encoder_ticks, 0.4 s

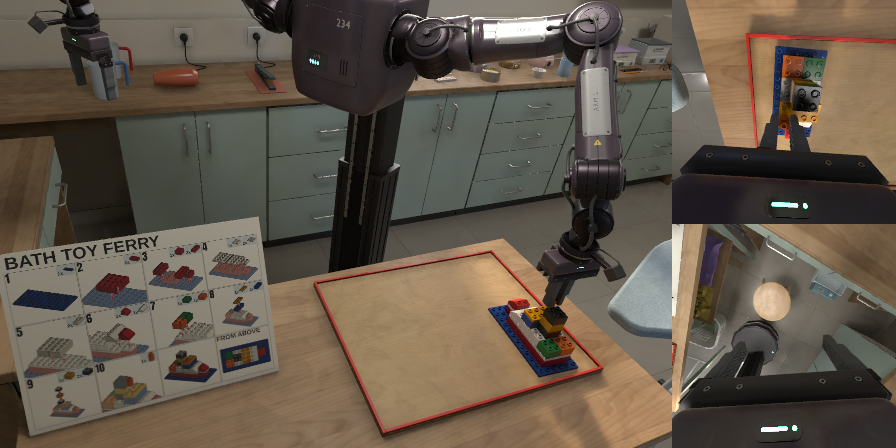R joints -34 140 25 90 -68 40 124, 512 -368 362, 0 0 -100, 0 -100 0, 110. L joints 43 115 -91 94 -44 15 -51, 165 647 113, 0 0 -100, 81 -59 0, 14. Torso joints 850. Base. Camera 1053 685 779, -68 -46 -57, -60 79 8
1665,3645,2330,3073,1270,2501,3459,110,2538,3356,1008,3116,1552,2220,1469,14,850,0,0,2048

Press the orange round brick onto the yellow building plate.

1664,3645,2331,3073,1271,2501,3459,110,2537,3347,1000,3109,1561,2219,1470,8,850,0,0,2048
